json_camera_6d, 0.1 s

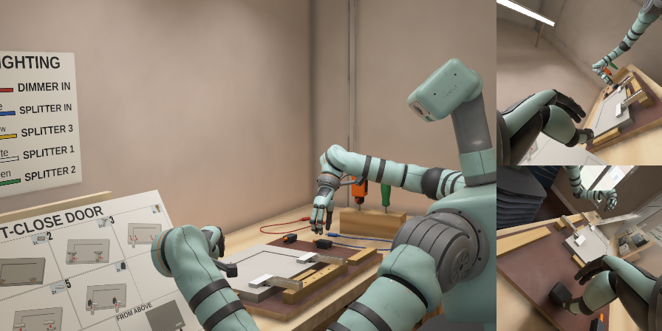R 208 174 1638, 2 99 15, -58 13 -80, 36, tips 13 15 105, 18 64 105, 4 64 105. L -60 181 1130, 13 67 73, -13 75 -65, 22, tips 13 -22 104, 18 -56 105, 4 -57 106. Base. Camera 490, -2 -99 -15
{"right": {"position": [0.208, 0.174, 1.638], "rotation": [0.815, 0.072, -0.575, -0.580, 0.134, -0.804], "gripper": 0.036, "thumb": [0.013, 0.015, 0.105], "index": [0.018, 0.064, 0.105], "middle": [0.004, 0.064, 0.105]}, "left": {"position": [-0.060, 0.181, 1.130], "rotation": [0.983, 0.010, -0.182, -0.129, 0.746, -0.653], "gripper": 0.022, "thumb": [0.013, -0.022, 0.104], "index": [0.018, -0.056, 0.105], "middle": [0.004, -0.057, 0.106]}, "base": [0.000, 0.000, 0.000]}

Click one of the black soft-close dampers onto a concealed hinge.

{"right": {"position": [0.209, 0.185, 1.639], "rotation": [0.805, 0.073, -0.589, -0.594, 0.133, -0.794], "gripper": 0.036, "thumb": [0.013, 0.015, 0.105], "index": [0.018, 0.064, 0.105], "middle": [0.004, 0.064, 0.105]}, "left": {"position": [-0.060, 0.181, 1.130], "rotation": [0.983, 0.010, -0.183, -0.129, 0.746, -0.653], "gripper": 0.022, "thumb": [0.013, -0.022, 0.105], "index": [0.018, -0.056, 0.105], "middle": [0.004, -0.057, 0.106]}, "base": [0.000, 0.000, 0.000]}
